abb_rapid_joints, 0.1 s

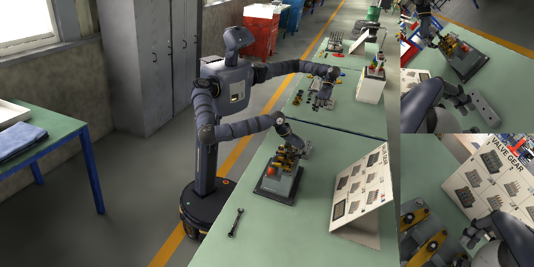R joints 73 36 -67 100 66 -69 20, 576 -71 1030, 0 0 -100, 76 65 0, 20, tips 19 31 124, 24 67 125, 6 66 125, -10 40 66, -22 39 59. L joints 82 85 -72 104 124 -81 -59, 420 371 1087, 0 0 -100, -21 98 0, 23, tips 15 -27 124, 24 -66 125, 6 -66 125, -9 -40 66, -21 -39 59. Torso joints 728. Base. Camera 1140 -1125 1823, -65 55 -53, 63 77 3
T_ROB_R: MoveAbsJ [72.6,35.7,-67.2,99.9,65.8,-69.3,20.0], vmax, fine, tool0;
T_ROB_R: g_MoveTo 20.2;
T_ROB_R: Set_thumb [19.2,31.1,124.0];
T_ROB_R: Set_index [24.1,66.6,125.3];
T_ROB_R: Set_middle [6.3,66.0,125.3];
T_ROB_R: Set_ring [-10.0,40.1,65.8];
T_ROB_R: Set_little [-21.7,39.1,59.3];
T_ROB_L: MoveAbsJ [82.5,85.4,-72.3,103.6,123.5,-80.7,-59.3], vmax, fine, tool0;
T_ROB_L: g_MoveTo 23.4;
T_ROB_L: Set_thumb [15.2,-27.3,124.2];
T_ROB_L: Set_index [23.9,-65.8,125.1];
T_ROB_L: Set_middle [6.4,-65.7,125.3];
T_ROB_L: Set_ring [-9.4,-40.3,66.2];
T_ROB_L: Set_little [-20.9,-38.7,59.4];
Set_torso [727.6];
Set_base [0.0,0.0,0.0];

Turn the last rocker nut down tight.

T_ROB_R: MoveAbsJ [72.6,36.0,-67.1,99.8,65.8,-69.2,19.6], vmax, fine, tool0;
T_ROB_R: g_MoveTo 21.7;
T_ROB_R: Set_thumb [12.2,29.1,124.0];
T_ROB_R: Set_index [24.1,66.7,125.3];
T_ROB_R: Set_middle [6.3,66.2,125.4];
T_ROB_R: Set_ring [-10.1,40.4,65.6];
T_ROB_R: Set_little [-21.6,39.5,59.0];
T_ROB_L: MoveAbsJ [82.5,85.4,-72.3,103.7,123.5,-80.7,-59.3], vmax, fine, tool0;
T_ROB_L: g_MoveTo 23.3;
T_ROB_L: Set_thumb [15.3,-27.5,124.2];
T_ROB_L: Set_index [23.8,-66.4,125.6];
T_ROB_L: Set_middle [6.3,-66.4,125.2];
T_ROB_L: Set_ring [-9.5,-40.4,66.2];
T_ROB_L: Set_little [-20.7,-38.6,59.4];
Set_base [0.2,0.0,0.0];
